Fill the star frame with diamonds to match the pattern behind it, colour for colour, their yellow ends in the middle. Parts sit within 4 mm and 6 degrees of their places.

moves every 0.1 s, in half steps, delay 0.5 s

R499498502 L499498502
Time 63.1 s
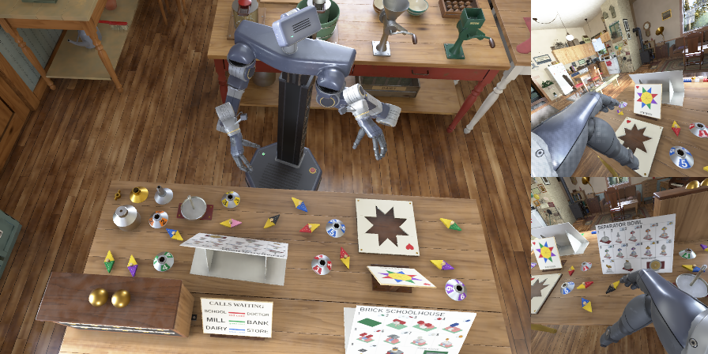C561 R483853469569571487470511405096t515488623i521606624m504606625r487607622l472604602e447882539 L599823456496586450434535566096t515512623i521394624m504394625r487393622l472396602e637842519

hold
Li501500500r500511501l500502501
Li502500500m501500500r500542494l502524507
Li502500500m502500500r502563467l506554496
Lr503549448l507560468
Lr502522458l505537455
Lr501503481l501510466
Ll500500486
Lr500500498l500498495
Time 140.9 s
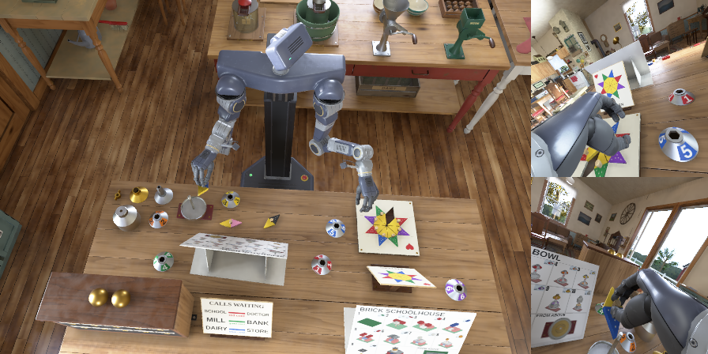C561 R433846434486580442446445437007t515533624i524555625m506555625r490543556l478542551e442891513 L603880422488590458469537588032t515477624i524430626m507430625r490460566l478461560e565893514

B494567500
B494569500
B494569500
B494568500
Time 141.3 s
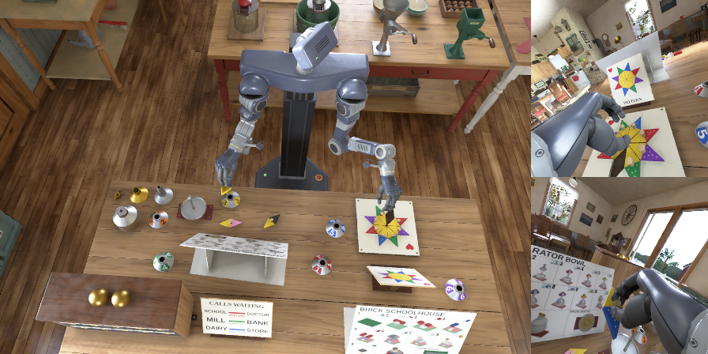C561 R459846435486580442446445437007t515533624i524555625m506555625r490543556l478542551e467891513 L629880423488590458469537588032t515477624i524430626m507430625r490460566l478461560e590893514

B495567500
Rt500510497 B495566500
B495564501
B494560501
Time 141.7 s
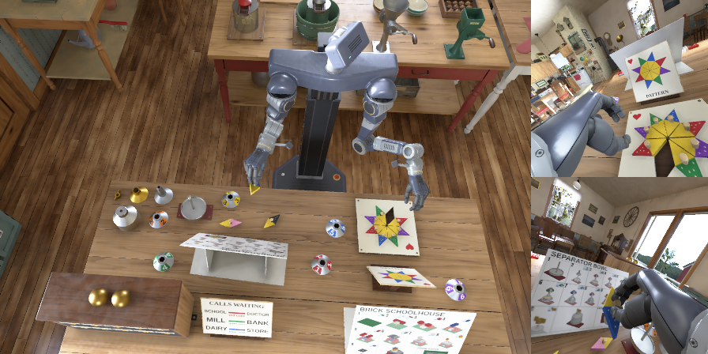C561 R489846435486580442446445437007t515533624i524555625m506555625r490543556l478542551e497891514 L659880423488590458469537588032t515477624i524430626m507430625r490460566l478461560e620893515

B495556500
B495552500
B496547500
B496542500
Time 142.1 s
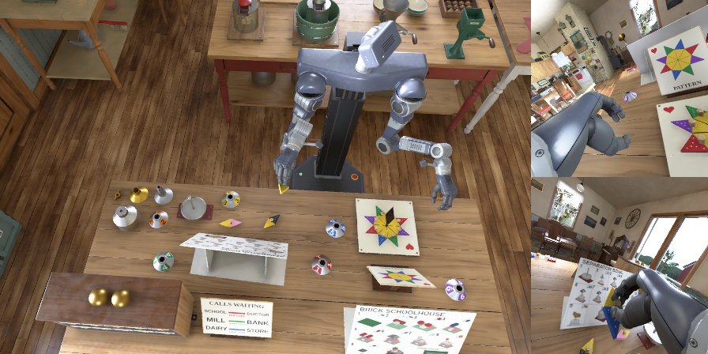C561 R520846435486580442446445437007t515533624i524555625m506555625r490543556l478542551e527891514 L690880423488590458469537588032t515477624i524430626m507430625r490460566l478461560e650893515

B497536500
B498529500
B498522500
B499516500
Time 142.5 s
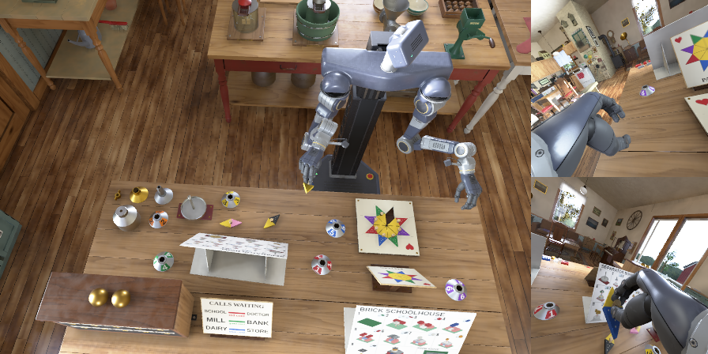C561 R545846436486580442446444437007t515533624i524555625m506555625r490543556l478542551e553891515 L715880424488590458469537588032t515477624i524430626m507430625r490460566l478461560e676893516

B499509500
hold
hold
hold
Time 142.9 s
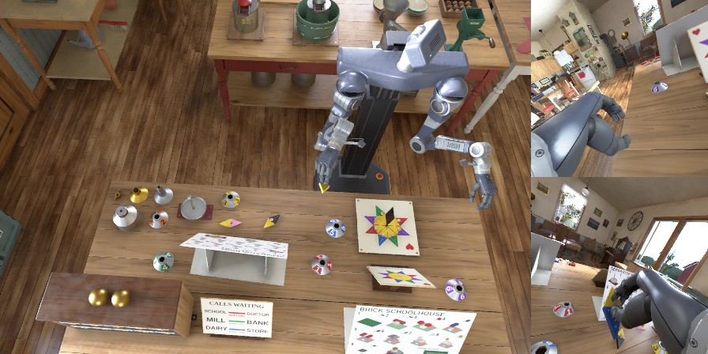C561 R560846436486580442446444437007t515533624i524555625m506555625r490543556l478542551e569891515 L730880424488590458469537588032t515477624i524430626m507430625r490460566l478461560e692893516

hold
hold
R527510499504502499500
R550524495505502497500
